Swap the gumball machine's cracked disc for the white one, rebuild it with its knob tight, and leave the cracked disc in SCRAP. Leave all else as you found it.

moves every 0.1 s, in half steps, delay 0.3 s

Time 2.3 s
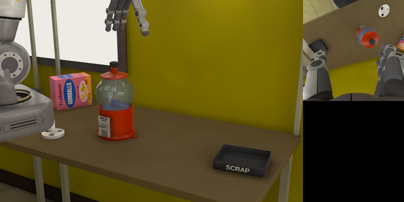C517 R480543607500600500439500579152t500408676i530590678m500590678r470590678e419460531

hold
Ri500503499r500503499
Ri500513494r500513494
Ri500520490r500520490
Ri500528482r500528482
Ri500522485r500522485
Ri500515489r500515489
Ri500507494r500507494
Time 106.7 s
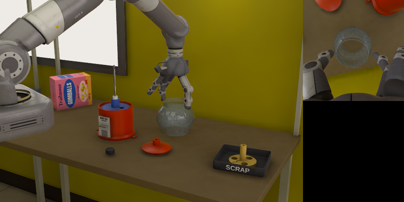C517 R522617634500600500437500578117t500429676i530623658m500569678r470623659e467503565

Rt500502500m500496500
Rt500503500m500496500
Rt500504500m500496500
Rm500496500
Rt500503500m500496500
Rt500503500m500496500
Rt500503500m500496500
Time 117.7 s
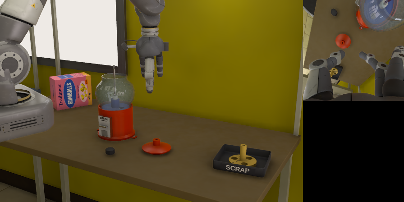C517 R500598600500600500512500599042t500464676i530621660m500529678r470621660e441471544

R510582457498520500500r500503497
R504580468500514498500i500504496
R502570484500508498500i500503497
R499558494
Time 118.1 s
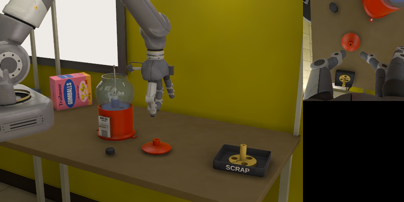C517 R503616588499600499531501595041t500466676i530621660m500530678r470625657e449476546

R500544500
R500530500
R500512500i500503497
hold
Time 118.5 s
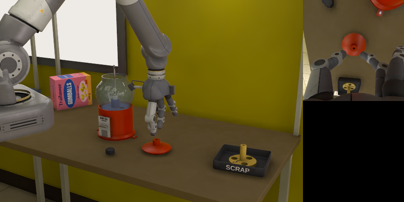C517 R503629586500600499534501594041t500467676i530621661m500531678r470625657e455482550

R498500500
Ri500503497
hold
Ri500503497
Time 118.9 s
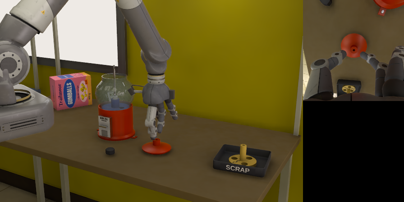C517 R503631586500600500534500594041t500467676i530619662m500531678r470625657e456482550

R500502500i500506494
R502510502
R501520504
R500526502
R500528502
R500524500
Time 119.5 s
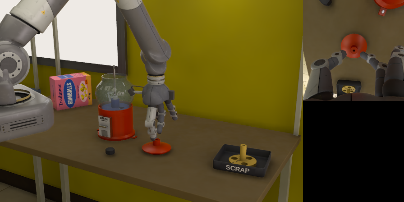C517 R504633586500600500534500594041t500467676i530619662m500531678r470625657e457484551

R500518500
R500510500
hold
hold
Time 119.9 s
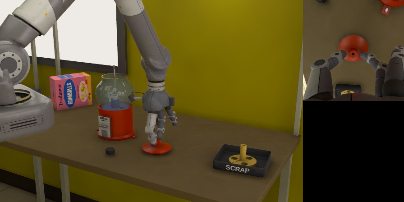C517 R504638586500600499534501594041t500467676i530619662m500531678r470625657e460487553

hold
Rt500505500m500496500
hold
Rt500505500
Rt500505500m500496500
Rt500505500
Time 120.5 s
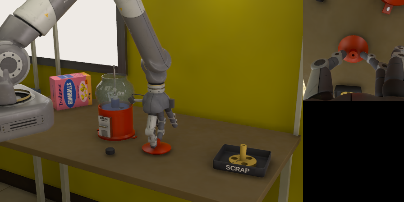C517 R504639586500600500534500594037t500468676i530619662m500529678r470625657e460487554

Rt500505500m500496500
Rt500505500m500496500
Rt500505500
Rt500499500m500496500
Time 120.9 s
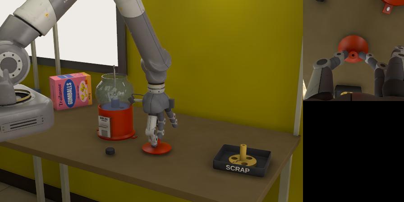C517 R504639586500600500534500594027t500474676i530619662m500525677r470625657e460487553

Rt500506498i500504496m500490497r500497502
Rt500514494i500501499m500478491r500493506
Rt500521491i500497502m500471486r500493506
R500490500i500495504m500472487r500492506
R500474500t500521492i500495504m500471487r500492506
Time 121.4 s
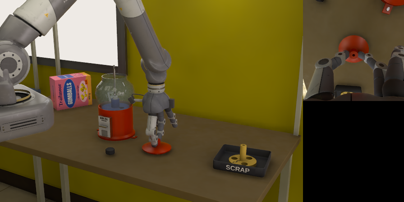C517 R504639586500600500534500594021t500476676i530618662m500521678r470623658e460487554

R498454502t500520492i500497502r500492506
R497436506i500498501r500492505
R494420511500496500500i500498501r500492505
R490410517500492500500i500497502r500492505
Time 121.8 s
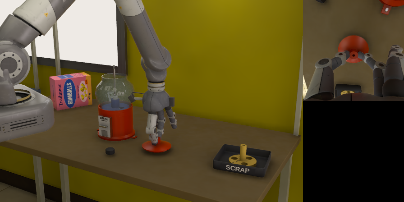C517 R503635586500600500534500594019t500478675i530611668m500521677r470614665e457484552

R487404520500488502500i500495503r500492505
R482400526500484502500r500492504
R480402529500480500500
R477404531498474500500i500497501r500495502
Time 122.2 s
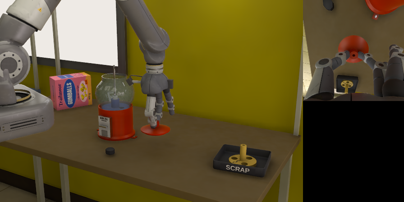C517 R502617589501600500530500595019t500478675i530608670m500521677r470604672e448475546

R475408535498470502500
R473412537500468502500i500497502r500497501
R471418536500466502500i500495502
R471426534500464500500
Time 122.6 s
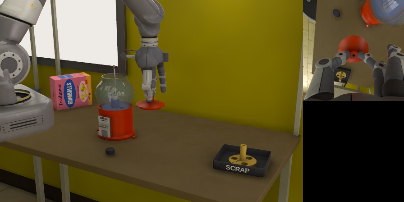C517 R497595596501600500513500599019t500478675i530602673m500521677r470597675e437468541

R469434536500464500500i500498501
R467440534498466500500i500497501
R467444536498466502500
R464448537500464502500
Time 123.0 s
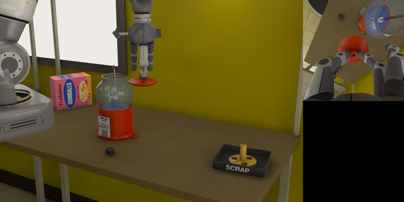C517 R490578604501600500486500599019t500478675i530597675m500521677r470594676e430464538

R460454539500464500500
R454460542500466500500
R449470545500466500500
R445480547500466500500
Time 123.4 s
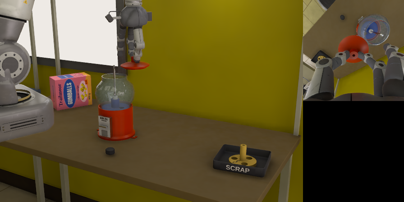C517 R483566612501600500460500591019t500478675i530594676m500521677r470594676e426463537

R446496543500472500500
R448512539500476502500
R462526529500482502500
R479536517502490500500
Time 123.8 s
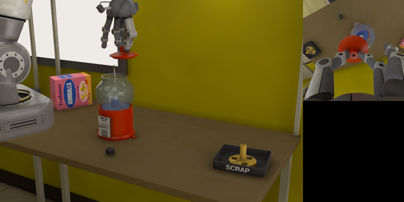C517 R471560622501600500437501578019t500478675i530594676m500521677r470594676e424463539

R491536505502496500500
R496530499
R500520500
hold
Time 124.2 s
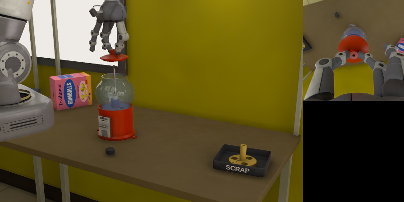C517 R464567627501600500429501570019t500478675i530594676m500521677r470594676e426464543

hold
hold
hold
R500500500
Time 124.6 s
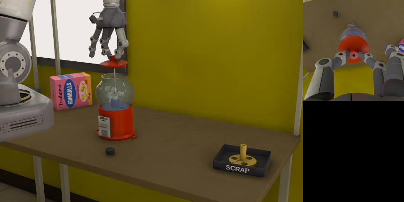C517 R464570627500600500429500570019t500478675i530594676m500521677r470594676e426465543

R500502498
R500506498
R500508498
R500508498
R500508500
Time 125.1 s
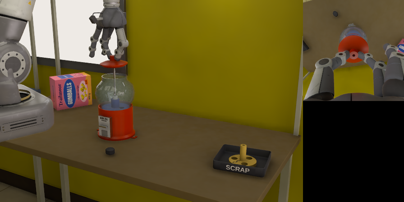C517 R464571627500600500429500570019t500478675i530594676m500521677r470594676e426465543

R500510500
R500510500
R500508500
R500508500
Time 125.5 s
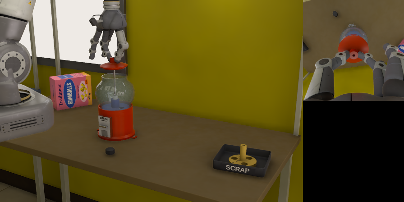C517 R464573627500600500429500570019t500478675i530594676m500521677r470594676e427465544

R500510500
R500510500
R500510498
R500510498
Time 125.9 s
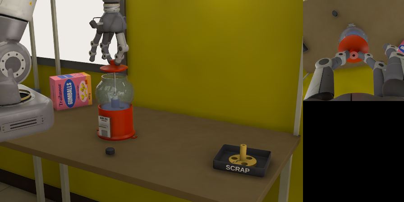C517 R464575627500600500429500570019t500478675i530594676m500521677r470594676e428465544

R500510500
R500508500
R500508500
R500508500
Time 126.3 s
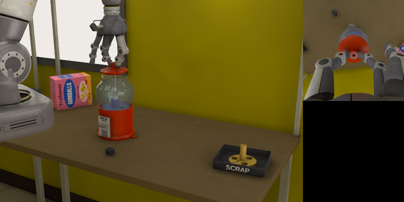C517 R464578627500600500429500570019t500478675i530594676m500521677r470594676e428466545

R500510500
R500510500
R500508500
R500508500
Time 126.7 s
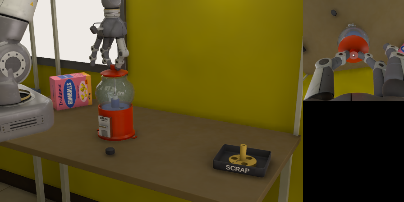C517 R464580627500600500429500570019t500478675i530594676m500521677r470594676e429466546

R500510500
R500510500
R500512500
hold
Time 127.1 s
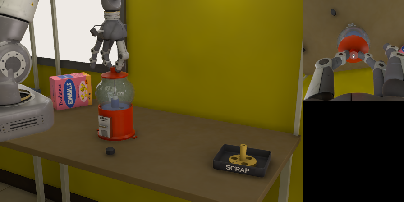C517 R464582627500600500429500570019t500478675i530594676m500521677r470594676e430467546

R500500500
hold
hold
hold
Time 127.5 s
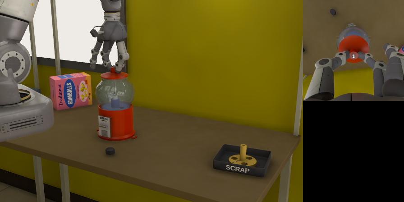C517 R464582627500600500429500570019t500478675i530594676m500521677r470594676e430467546

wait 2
R498502500500498500500t500514495m500479491
Rt500504499m500493498
Rt500499500m500501500
R500502500t500498500m500502500
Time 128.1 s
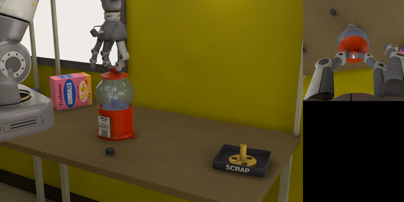C517 R464582627500600500428500570019t500478675i530594676m500521677r470594676e430467546

Rt500497500m500503500
R500500500t500495500i500502499m500504500r500502499
R500484500t500487500i500515492m500511500r500514493
R500466498t500489500i500517491m500510501r500517491
R499458496i500517490r500521488
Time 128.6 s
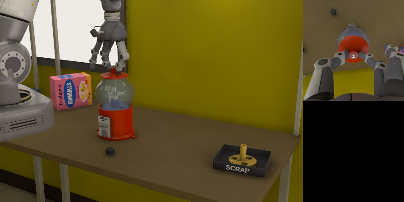C517 R464582627500600500428500570026t500475675i530595676m500524677r470594676e430467546

R497456492i500515489r500518488
R491462475498498500500i500513490r500513490
R485472451498496500500i500510492
R480490429500494500500r500504496
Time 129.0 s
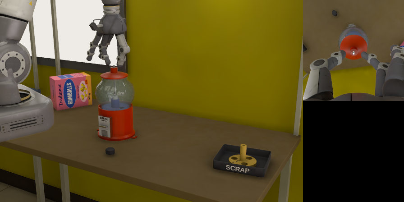C517 R463574626500600500428500569046t500464676i530614665m500534678r470618663e427465543

R480512414500490500500
R486536411500488500500r500504496
R491554416498488502500i500501499r500503497
R496568425498486502500
